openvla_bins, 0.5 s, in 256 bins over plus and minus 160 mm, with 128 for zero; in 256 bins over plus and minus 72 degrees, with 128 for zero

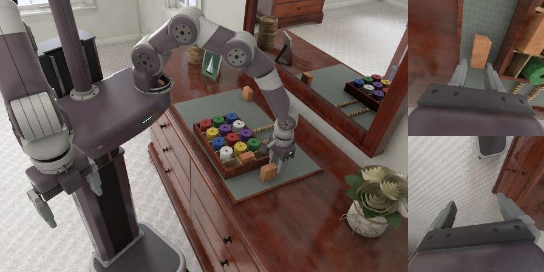R -266 138 622, -2 76 65, 65 -49 58, 94. L 270 109 1127, 1 75 66, -43 -60 68, 40. Base. Camera 877, 2 -76 -65

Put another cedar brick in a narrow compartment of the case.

128 128 128 128 128 128 255 128 128 127 127 127 129 57 128 128 128
